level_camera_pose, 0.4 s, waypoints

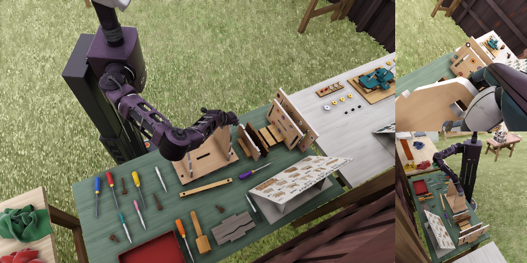R 148 1007 617, 2 100 3, 79 -3 62, 40, tips 13 13 104, 18 65 106, 4 65 105, -10 66 102, -23 67 92. Base. Camera 1300, 1 87 50, 100 -1 0
R537752404502600503579497562040t500500500i500500500m500500500r500500500l500500500 B500500500

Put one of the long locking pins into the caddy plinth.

R537733404502600503579497561041l499500500
